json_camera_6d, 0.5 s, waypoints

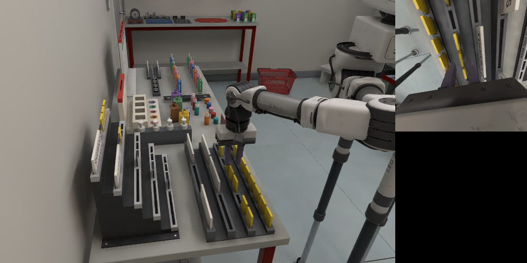R 109 90 938, -3 86 52, -99 6 -16, 24. Base. Camera 656, 3 -86 -52
{"arm": {"position": [0.109, 0.090, 0.938], "rotation": [0.169, 0.514, -0.841, -0.985, 0.061, -0.160], "gripper": 0.024}, "base": [0.000, 0.000, 0.000]}

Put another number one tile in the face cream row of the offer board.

{"arm": {"position": [0.107, 0.128, 0.961], "rotation": [0.169, 0.514, -0.841, -0.985, 0.062, -0.160], "gripper": 0.024}, "base": [0.000, 0.000, 0.000]}
